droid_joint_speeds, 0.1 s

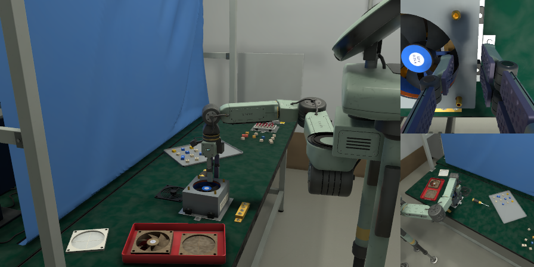R joints 83 103 -89 104 -77 88 21, 652 -251 105, 0 0 -100, -2 -100 0, 30. Torso joints 604. Base. Camera 240 1002 712, 32 -89 -31, -94 -34 -2

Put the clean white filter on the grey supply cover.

[-0.15, 0.16, 0.13, -0.12, 0.19, 0.12, 0.23, 0.75, -0.001, 0.000, 0.000, 0.00]
